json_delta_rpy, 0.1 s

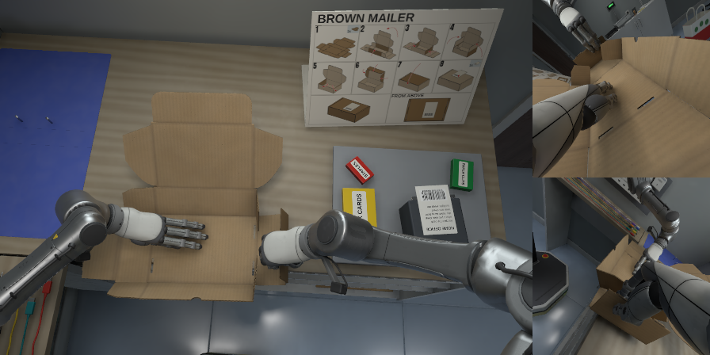R 513 -144 952, 0 -6 -100, -5 100 -6, 0, tips 17 42 133, 25 55 135, 7 56 134, -11 56 132. L 560 153 840, 1 -8 -100, 0 100 -8, 38, tips 31 -106 100, 29 -154 104, 5 -166 110, -19 -156 105. Base. Camera 378 -117 1882, 33 2 -94, 6 -100 0

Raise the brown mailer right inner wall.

{"right": {"position": {"x": 0.1, "y": 1.9, "z": -2.0}, "rotation": {"roll": -1.1, "pitch": 0.0, "yaw": 0.0}, "thumb": {"thumb_x": 0.2, "thumb_y": -1.3, "thumb_z": -0.3}, "middle": {"middle_x": -0.8, "middle_y": -1.3, "middle_z": -1.3}}, "left": {"grip": 0.34, "thumb": {"thumb_x": 0.0, "thumb_y": 0.1, "thumb_z": 1.0}}}
